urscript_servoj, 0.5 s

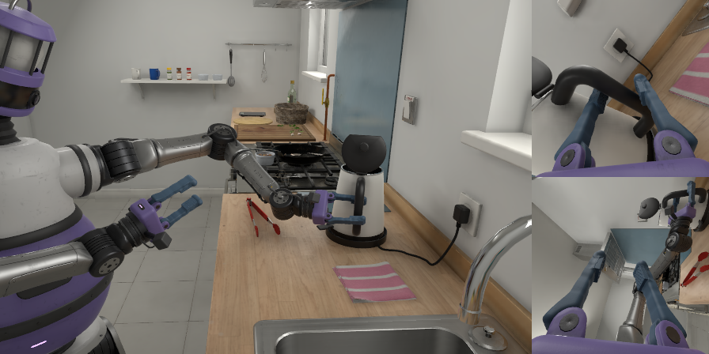R joints 89 5 -102 103 -64 -38 -103, 389 235 245, 17 91 37, -26 40 -88, 46. L joints 120 85 -142 98 -29 -45 -91, 575 641 132, 89 45 4, 38 -71 -59, 43. Torso joints 213. Camera 1018 -247 536, -62 72 -31, 75 66 1
servoj([1.5577, 0.0860, -1.7787, 1.8012, -1.1102, -0.6686, -1.7922]) # right
rq_move(137) # right
servoj([2.0940, 1.4796, -2.4838, 1.7026, -0.5014, -0.7789, -1.5841]) # left
rq_move(145) # left
set_torso([0.213])

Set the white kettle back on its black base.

servoj([1.5586, 0.0863, -1.7781, 1.8022, -1.1089, -0.6686, -1.7928]) # right
servoj([2.0857, 1.4899, -2.4818, 1.7193, -0.4999, -0.7868, -1.5623]) # left
rq_move(91) # left
